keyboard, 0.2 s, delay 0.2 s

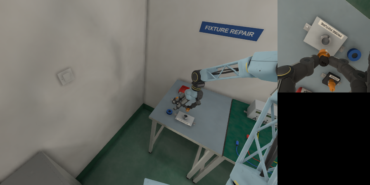R 382 707 632, 0 100 0, -100 0 9, 15, tips 0 -20 175, 30 106 172, 0 18 177, -30 107 171. Camera 838, 0 67 74, 100 0 0

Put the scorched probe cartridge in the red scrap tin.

> d16 r1 w51 i1 e5 l1 x15
